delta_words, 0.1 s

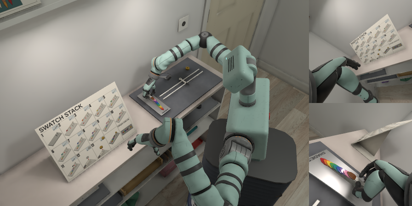R -24 1137 1065, 8 99 -8, -78 1 -63, 6, tips 15 26 90, 15 53 92, 5 37 62. L -33 855 535, 0 100 0, 96 0 -29, 81, tips 13 10 103, 18 -89 104, 3 -90 105. Base. Camera 1184, 0 75 67, 100 0 0

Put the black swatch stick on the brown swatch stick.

R up 1 close 1t500500500i499499500m500500500 L right 0 tipaway 0 B500500500
